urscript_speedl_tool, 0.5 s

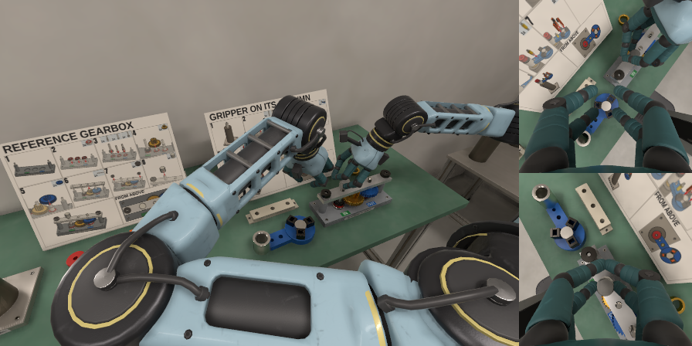R 216 456 494, -45 89 6, 14 0 99, 0, tips 19 -5 128, 19 5 127, -19 17 131, -19 -18 130. L 110 381 429, 24 88 42, 86 0 -50, 20, tips 18 18 131, 19 -18 131, -19 -17 131, -19 18 131. Base. Camera 588, -2 66 75, 100 3 0

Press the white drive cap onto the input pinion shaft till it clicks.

speedl(in_tool([-0.007, 0.000, 0.016, 0.00, 0.00, 0.00]), a=5) # right
rq_move(255) # right
set_thumb([0.000, 0.000, 0.000]) # right
set_index([0.000, 0.000, 0.000]) # right
set_middle([0.000, 0.000, 0.000]) # right
set_ring([0.000, 0.000, 0.000]) # right
speedl(in_tool([0.000, 0.000, 0.000, 0.00, 0.00, 0.00]), a=5) # left
rq_move(209) # left
set_thumb([0.000, 0.000, 0.000]) # left
set_index([0.000, 0.000, 0.000]) # left
set_middle([0.000, 0.000, 0.000]) # left
set_ring([0.000, 0.000, 0.000]) # left
set_base([0.000, 0.000, 0.000])
